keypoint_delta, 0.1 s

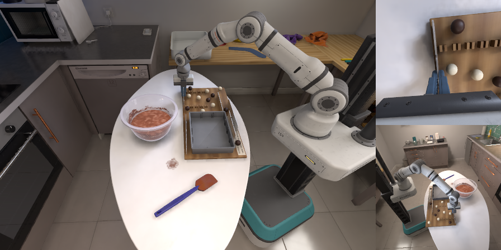R -21 645 954, 0 100 0, 100 0 4, 2. Base. Camera 688, 0 69 73, 100 -1 0

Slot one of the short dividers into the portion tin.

R500499500505501500496501500 B500500500
